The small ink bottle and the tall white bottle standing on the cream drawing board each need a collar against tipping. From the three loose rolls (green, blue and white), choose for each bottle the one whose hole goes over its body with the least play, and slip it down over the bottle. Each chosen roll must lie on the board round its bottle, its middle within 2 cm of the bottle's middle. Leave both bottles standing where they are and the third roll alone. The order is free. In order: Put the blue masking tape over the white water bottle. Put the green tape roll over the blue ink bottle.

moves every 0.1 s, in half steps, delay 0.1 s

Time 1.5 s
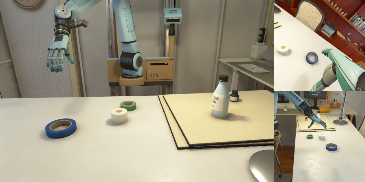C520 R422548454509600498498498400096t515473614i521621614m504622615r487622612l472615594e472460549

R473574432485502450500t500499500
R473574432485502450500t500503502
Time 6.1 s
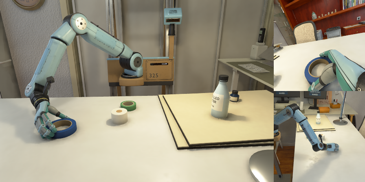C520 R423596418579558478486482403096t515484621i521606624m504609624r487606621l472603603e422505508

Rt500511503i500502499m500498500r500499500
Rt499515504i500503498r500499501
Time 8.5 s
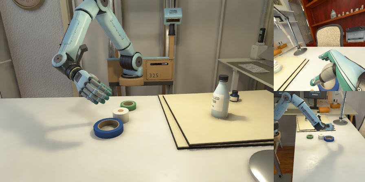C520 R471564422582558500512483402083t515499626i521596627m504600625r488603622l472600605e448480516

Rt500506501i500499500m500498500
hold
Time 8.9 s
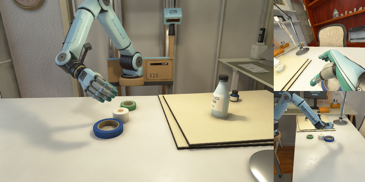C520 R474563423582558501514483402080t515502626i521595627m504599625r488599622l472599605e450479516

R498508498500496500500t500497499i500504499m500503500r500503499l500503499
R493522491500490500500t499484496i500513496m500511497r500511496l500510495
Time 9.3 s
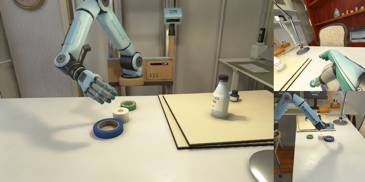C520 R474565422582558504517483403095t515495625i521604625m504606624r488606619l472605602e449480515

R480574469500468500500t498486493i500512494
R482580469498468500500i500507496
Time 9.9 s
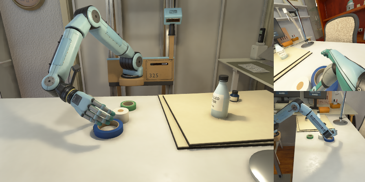C520 R469583416579558521537482409096t515476616i521618617m504618618r488619615l472615594e440498499

R500570500
R500556502
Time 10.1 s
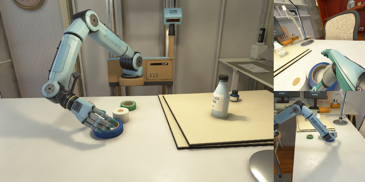C520 R469589416579558521537482409096t515476616i521618617m504618618r488619615l471616594e438503496

R502536502
hold
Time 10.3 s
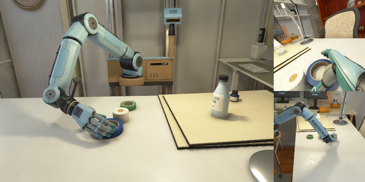C520 R469594416579558521537482409096t515476616i521618617m504618618r488619615l471616594e437506495

R502506502
hold
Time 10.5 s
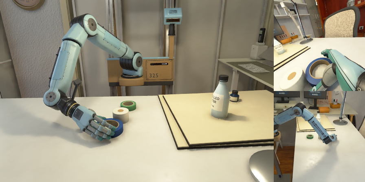C520 R469596416579558521537482409096t515476616i521618617m504618618r488619615l471616594e436507494

hold
hold
R498498502
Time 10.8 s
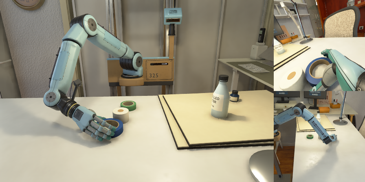C520 R469596416579558521537482409096t515476616i521618617m504618618r488619615l471616594e436507494

R496498501t500501501i500498501m500499501r500498501l500498501
Rt500505503i500495503m500496503r500494504l500495504
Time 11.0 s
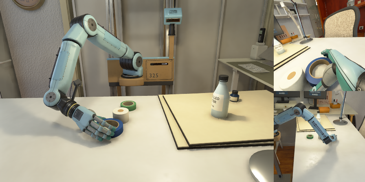C520 R469596416579558521537482409096t515476616i521618617m504618618r488619615l471616594e436507494

Rt500508505i500492505m500492505r500491506l500492506
Rt500510506i500490506m500490506r500489506l500491507
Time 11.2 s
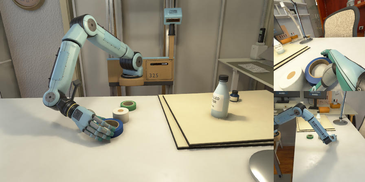C520 R469596416579558521537482409096t515479618i521614619m504616620r488615617l472612596e436508494

Rt500508505i500489506m500489505r500489503l500491506
Ri500489504m500493502l501492505
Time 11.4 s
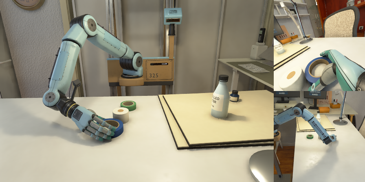C520 R469596416579558521537482409096t515484621i521608623m504611623r488608621l472606601e436508494

Rt500506502i500500499m500499500r500501500l500498501
Rt500510503i500502499r500498501
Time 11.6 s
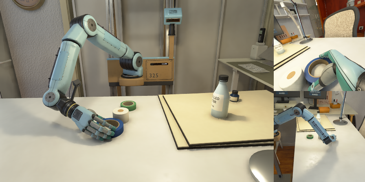C520 R469596416579558521537482409096t515484622i521599626m505609624r487606621l472602604e436508494

Rt500513503i500504498m499499499
Rt499509503m499495501r501499500
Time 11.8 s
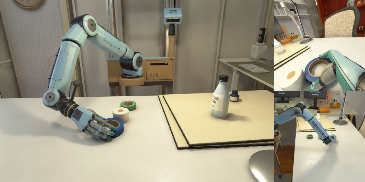C520 R468596416579558521537482409096t515488623i521600626m504612623r487608621l472600604e436508494

Rt499508502i500502499m500492501r501498501l500502499
Rm500492502
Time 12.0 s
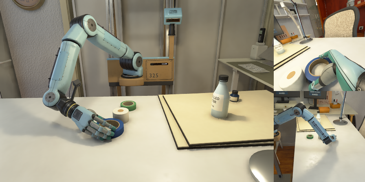C520 R469596416579558521537482409096t515489623i520599626m504612623r487609620l472600605e436508494

Rt499508502r501497501
Rr501495501
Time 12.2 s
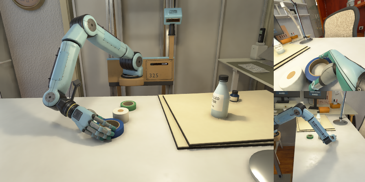C520 R468596416579558521537482409096t515490623i520598626m504612623r487610621l472602604e436508494

hold
R502496500
R500478500
R499458496t499507502r501497501
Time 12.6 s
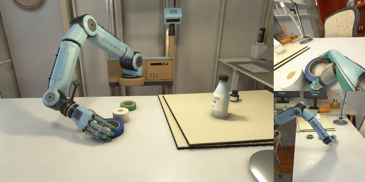C520 R469596416579558521537482409096t515489623i520598627m504612623r487609620l472602604e436508494

R497430494e520464515
R495414491
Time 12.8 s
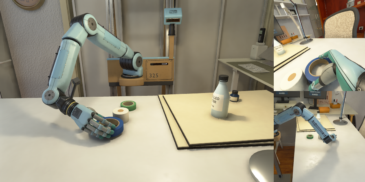C520 R468593415579558521537482409096t515488623i520598627m504612623r487609620l472602604e436507495

R495416491
R497430494
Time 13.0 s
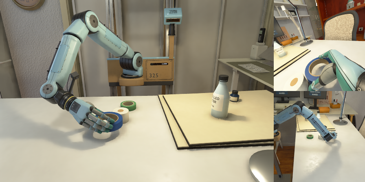C520 R468586414579558521537482409096t515488623i520598627m504612623r487609620l472602604e438503496

R498456498
hold
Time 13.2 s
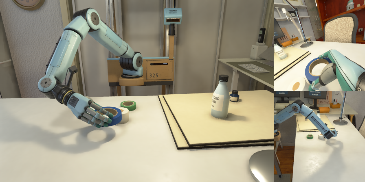C520 R467581414579558521537482409096t515488623i520598627m504612623r487609620l472602604e439501497

hold
Rt498507502
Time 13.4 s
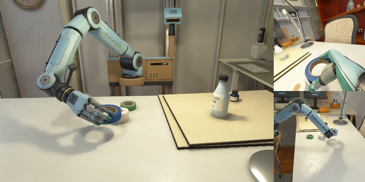C520 R467579414579558521537482409096t515488623i520598627m504612623r487609620l472602604e440500498

R502496502
hold
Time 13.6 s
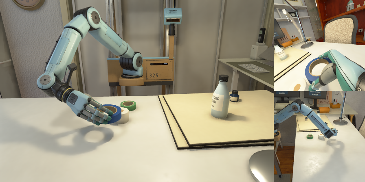C520 R467579414579558521537482409096t514487623i520598627m504612623r487609620l472602604e440499498

R502494502
R504476503
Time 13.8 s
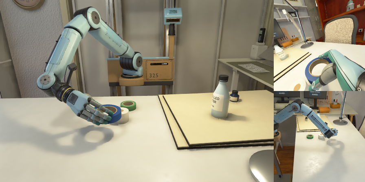C520 R467579413579558521537482409096t514486622i520598627m504612623r487609620l472602604e440499498

R508454503
R522424505500498500500
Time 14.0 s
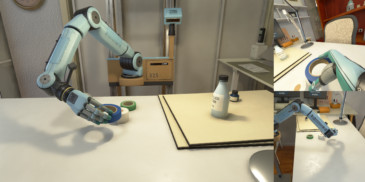C520 R467578413579558521537482409096t514486622i520598627m504612623r487609620l472602604e440499498

R539404507
R571400513500494500500
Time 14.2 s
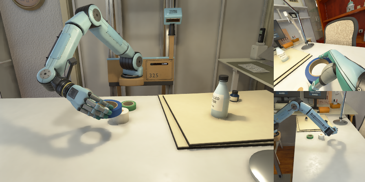C520 R469572414579558521537482409096t513486622i520598627m504612623r487609620l472602604e441497500

R600408519500492500500
R624424523500488500500t500508503r501495501
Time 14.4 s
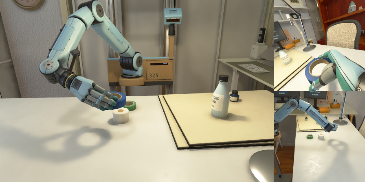C520 R474564415579558522539482409096t513486622i520598627m504612623r487609620l472602604e444492502

R634436524500488500500
R642444525500488500500e570454521
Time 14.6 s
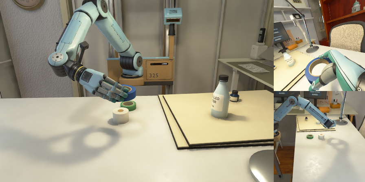C520 R484558416578558525541482411096t514485622i520598627m504612623r487609620l472602604e449487505

R644450527500488500500r501497501
R648454528500488500500
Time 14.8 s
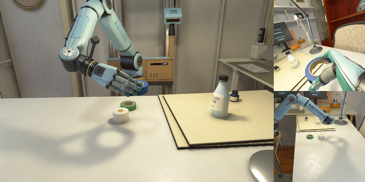C520 R495554418577558527544483412096t514484621i520598627m504612623r487609620l472602604e454484507

R648460528500488500500
R650462528500488500500
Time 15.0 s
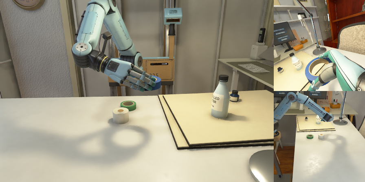C520 R506551420576558530547483414096t515485622i520598627m504613623r487610620l472602604e459481508

R648466526500488500500m501492501r502495502
R650468528500488500500
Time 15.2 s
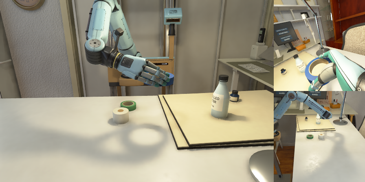C520 R518548422575558533550483415096t514487623i520598627m504612623r487610620l472602604e464478509

R648470528498490500500
R650470528498490500500t499507502m500492502r501494502
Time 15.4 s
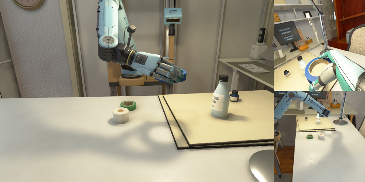C520 R530546424574558535553483417096t514488623i520598627m504611623r488609621l472602604e468477510

R650474526500490500500
R652486528500488500500
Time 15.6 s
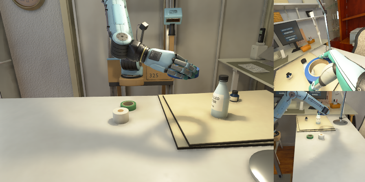C520 R542544426573558537555482419096t514487623i520598627m504611624r487608621l472602604e472476510

R650496528500488500500
R646506527500488500500
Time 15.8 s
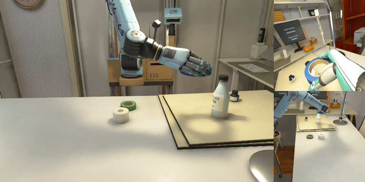C520 R553543428571558540558483420096t514487623i520598627m504611624r487608621l472602604e476476510

R634510524498490500500
R608510520498492500500
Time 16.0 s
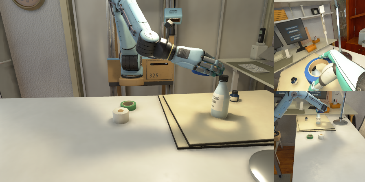C520 R565544430570558542561483422096t514487623i520598627m504611624r487608621l472602604e480477508

R579506517
R547502510
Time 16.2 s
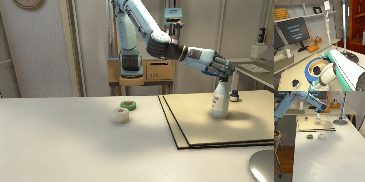C520 R574545432569558543563483424096t514487623i520598627m504611624r487608621l472602604e483478506

R526500505
R510498503500500500500
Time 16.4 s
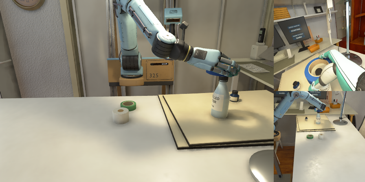C520 R577545433569558544563482424096t514487623i520598627m504611624r487608621l472602604e485479505

hold
hold
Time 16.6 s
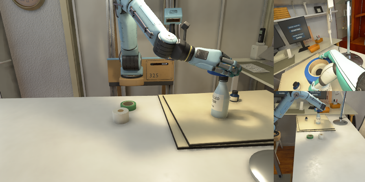C520 R578545433569558544563482424096t514487623i520598627m504611624r487608621l472602604e485479504

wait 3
R497498504
R496498503
hold
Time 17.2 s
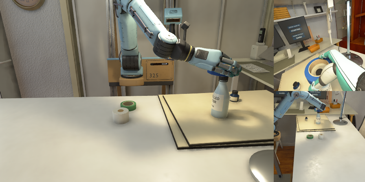C520 R578545433569558544563483424096t514487623i520598627m504611624r487608621l472602604e485479504

hold
hold
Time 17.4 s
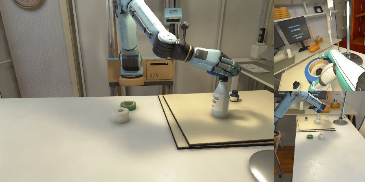C520 R578545433569558544563482424096t514487623i520598627m504611624r487608621l472602604e485479505

hold
R506516503e509506493
R510534503
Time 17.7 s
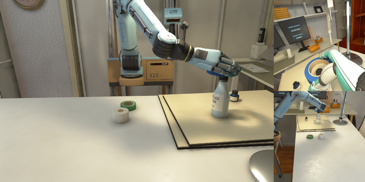C520 R577545433569558544563482424096t514487623i520598627m504611624r487608621l472602604e485479505

R514556504
R514568504
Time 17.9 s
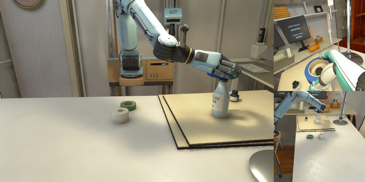C520 R578549433569558544563482424096t514487623i520598627m504611624r487608621l472602604e486479504

R509580505
R505586505
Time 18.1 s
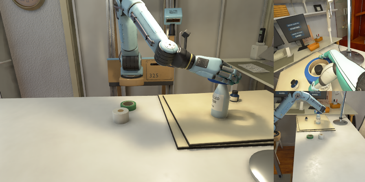C520 R579554433569558544563482424096t514487623i520598627m504611624r487608621l472602604e486481501

R501588504
R500588502
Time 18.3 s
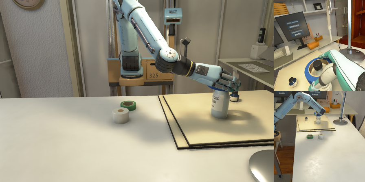C520 R580561433569558544563482424096t514487623i520598626m504611624r487608621l472602604e486484498

R500590502
R500590502
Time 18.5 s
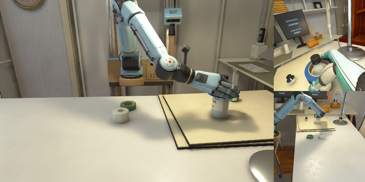C520 R580568433569558544563482424096t514487623i520598626m504611624r487608621l472602604e485487494

R500590502
R499586504
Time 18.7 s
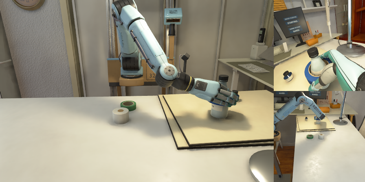C520 R580576433569558544563482424096t514487623i520598626m504611624r487608621l472602604e485491491

R499574504
R499560504
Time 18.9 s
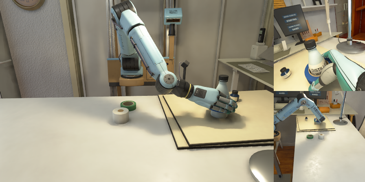C520 R580583433569558544563482424096t514487623i520599626m504611624r487608621l472602604e484495487

R499546504
R500536502i500502500m500493501
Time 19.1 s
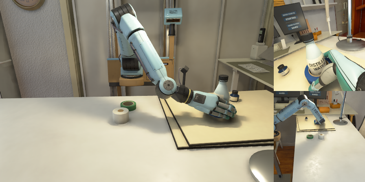C520 R580588433569558544563482424096t514487623i520599626m504611624r487608621l472602604e484499484

R500522502
hold
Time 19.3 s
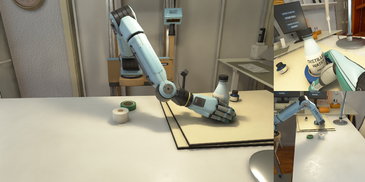C520 R580591433569558544563482424096t514487623i520600626m504611624r487608621l472602604e483501483

hold
hold
